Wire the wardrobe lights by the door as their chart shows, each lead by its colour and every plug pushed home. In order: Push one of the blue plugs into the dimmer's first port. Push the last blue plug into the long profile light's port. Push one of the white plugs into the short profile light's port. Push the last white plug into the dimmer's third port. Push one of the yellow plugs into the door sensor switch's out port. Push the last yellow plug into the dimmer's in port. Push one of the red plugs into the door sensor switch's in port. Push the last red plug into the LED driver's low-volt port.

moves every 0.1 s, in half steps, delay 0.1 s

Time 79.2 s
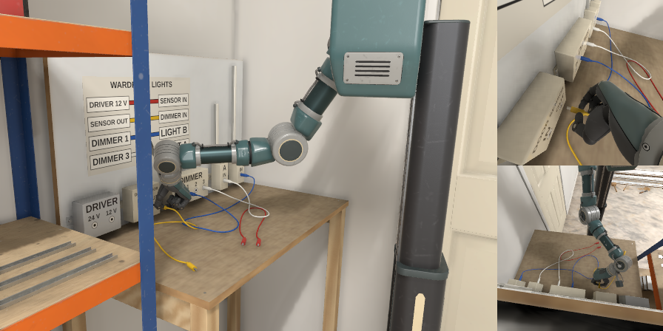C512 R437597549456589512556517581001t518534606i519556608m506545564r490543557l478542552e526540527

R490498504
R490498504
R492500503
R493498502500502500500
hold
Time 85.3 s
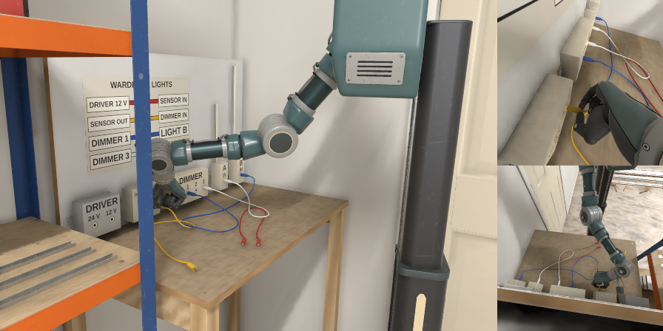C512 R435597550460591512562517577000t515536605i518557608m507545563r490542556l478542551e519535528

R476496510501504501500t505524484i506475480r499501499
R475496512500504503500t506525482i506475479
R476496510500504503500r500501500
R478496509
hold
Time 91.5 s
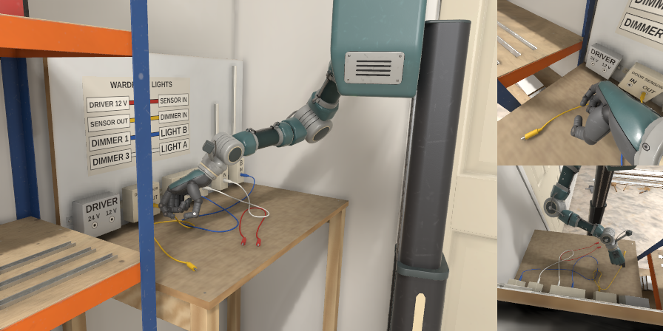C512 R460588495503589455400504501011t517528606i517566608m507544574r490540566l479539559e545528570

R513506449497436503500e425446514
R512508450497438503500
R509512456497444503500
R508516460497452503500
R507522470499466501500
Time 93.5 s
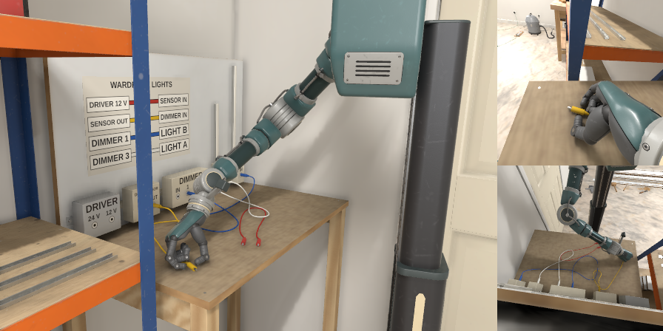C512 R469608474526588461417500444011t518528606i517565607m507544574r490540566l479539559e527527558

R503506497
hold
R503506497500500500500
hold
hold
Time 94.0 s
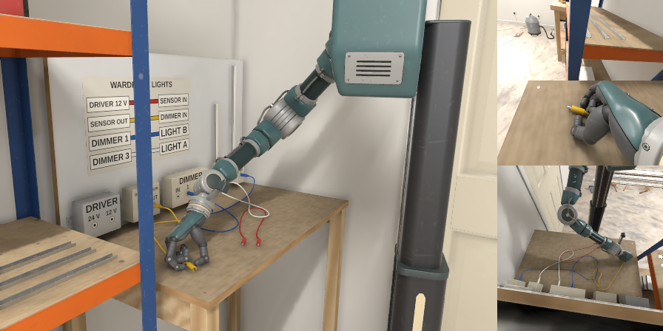C512 R469608474526588461417500444011t518528606i518565607m507544574r490540566l479539559e527527558

Rt499502501i500498501
Rt500504501i501496501
hold
R504506499t499504500i500495500
Rt499503500i500495500
Ri500495500
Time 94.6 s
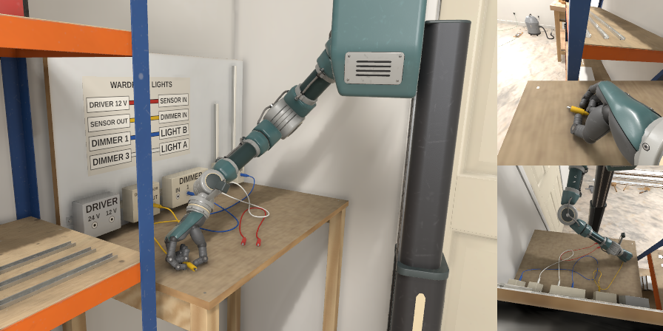C512 R469608474526588461417500444005t519532606i518560608m507544574r490540566l479539559e527527558

Rt499502500i500496500
Rt499503500i500496500
Rt499501500i500499500
Rt500503499i501496499m500500497r500500497l500501498
Ri501496498l501500497
Rt500503499m500500497r500500497
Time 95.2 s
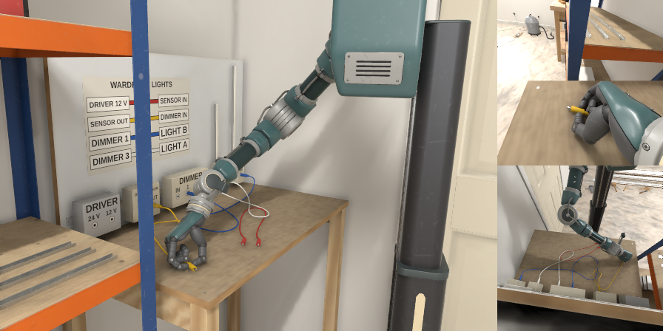C512 R469608474526588461417500444001t519534606i519556607m507544572r490540564l479539558e527527558

Rt499504499m500500497r500500497l501500498
Rm500500497r500500497l500500498
hold
R504502499t499504498i500495498m500500497r500500497l500500498
R503488497t500507497i501493497m500500497l500501498e494488509
R501470499500502500500m500500497r500501497l501501498
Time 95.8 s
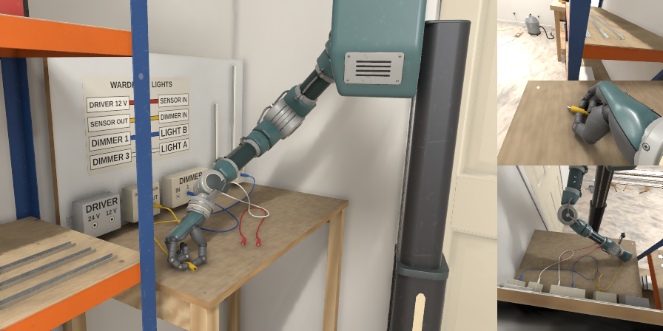C512 R469608474526588461417500444001t518535606i519556607m507544567r490540559l479539554e526526559

R499448507500510500500m500500497l500501498
R502440521500520500500t500504498i501496498
R503446542501536499500t500503499i501497499m500501499r499501499l500501499
R502458558501552499500i500497499r499502500
R501472568501562499500i500496498
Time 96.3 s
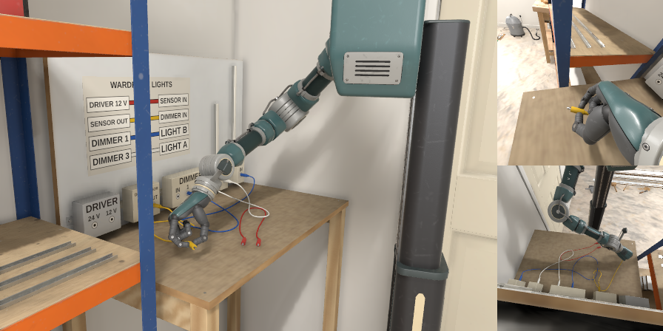C512 R468594484514589456404501472001t518534606i519556608m507545564r490542557l479541552e536524569

R500480572501566499500t500504498i500495497r500501500
R498488574501566499500t500505497i501494497r500501499
R497490572501566499500t500506497m500500499
R497494572501566499500t500507497i501493497l500501499
R500496572501568499500t501508496i502492496r500500499
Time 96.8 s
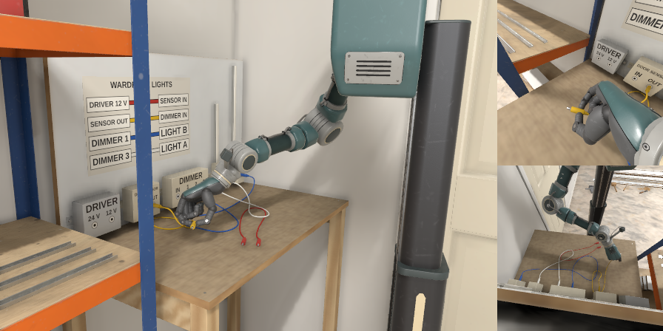C512 R467591502491589455403502524001t518534606i519556608m507545563r490543557l479541552e561534567

R500498572501568499500
R500500569501566499500
R498502568500566500500e532528456
R498502568499566499500e520528453
R498502568500566497500e509528450
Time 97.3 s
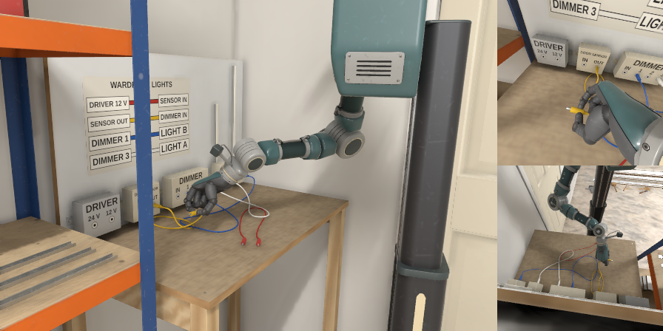C512 R466590522468589467433503574001t518534606i520556608m507545563r490543556l478542551e572542556

R497504567500566497500e499526449
R497504567500566497500e488524449
R497504567499566499500e478522451
R494504567499568499500e467520451
R493504568499566499500e457516453
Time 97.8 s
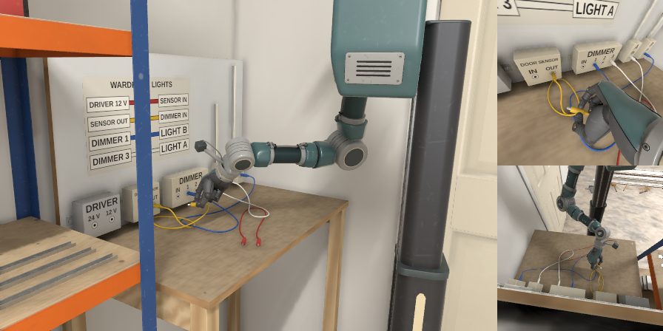C512 R464591542456589489486505599001t518534606i520556608m507545563r490543556l478542551e569548544

R491506567499566499500e448512456
R491506567499564499500t501507497i500493496e440506461
R490506565499562499500t501508497e436500468
R490506560499556499500t501509496i500492496e433492488
R488508553500548500500e436486505
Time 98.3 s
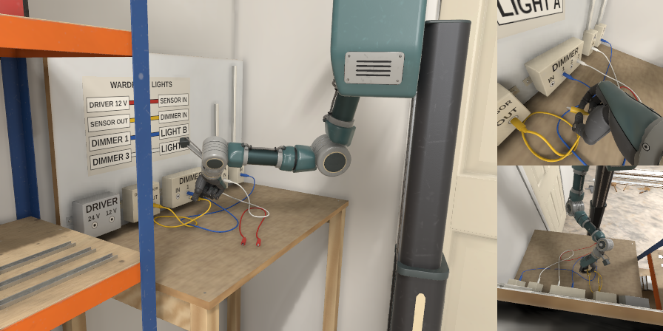C512 R461593562458590514545507589001t518535606i519556608m507545563r490543556l478542551e555549536

R487510545500538500500t501506497i501495497e442484508
R485516533500524500500t501504498i501496498
R483518520500512500500m500500501r500500501l500499501
R490512507
Rm500500502
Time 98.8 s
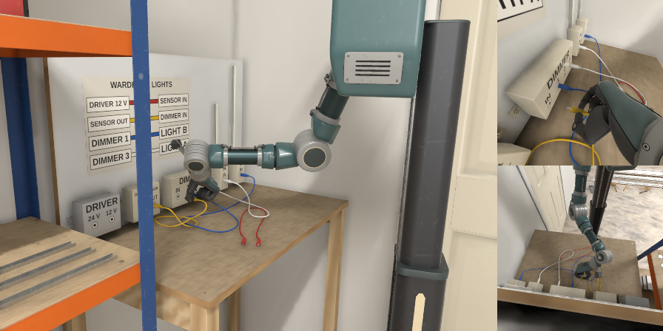C512 R458597569461590521559507581001t518534606i519556608m507545564r490543557l478541551e544546536

hold
R501498499
hold
hold
hold
R501500499
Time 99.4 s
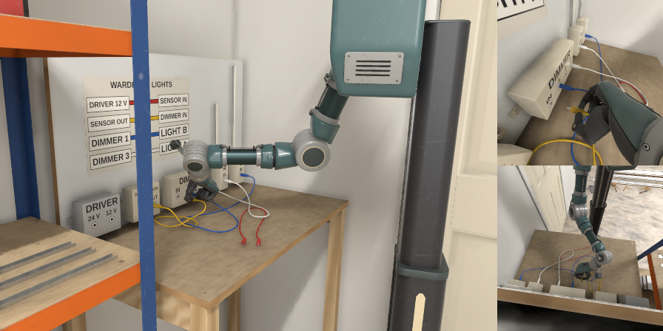C512 R458597569461590521558507581001t518534606i519556608m507545565r490543557l478541552e544546536

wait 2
R500498497
hold
R496498501
R486498509499498499500
R476498513
R473498513
R479498510
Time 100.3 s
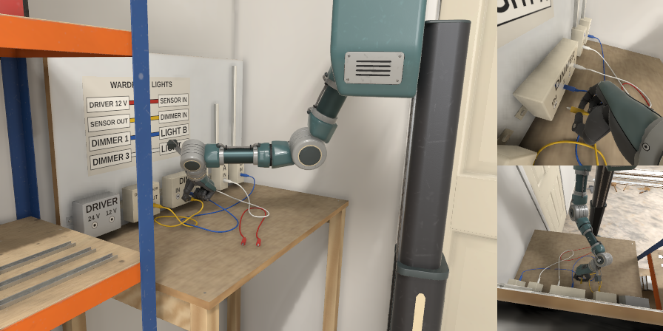C512 R454597571461590520558507581001t518534606i519556608m507545565r490543557l478541552e540544537

R485496507
R489498506
R490498504
R492498503
R492498503
